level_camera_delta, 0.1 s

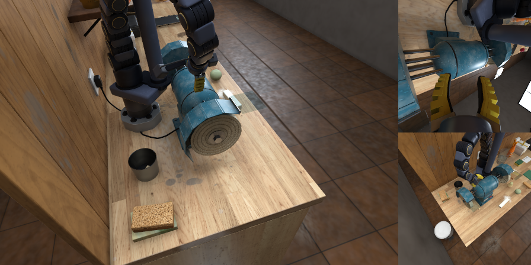R -34 331 563, -16 78 61, -22 -63 75, 48. Camera 630, -5 70 72, 100 7 0

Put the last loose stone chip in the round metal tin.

R546505525503508512498
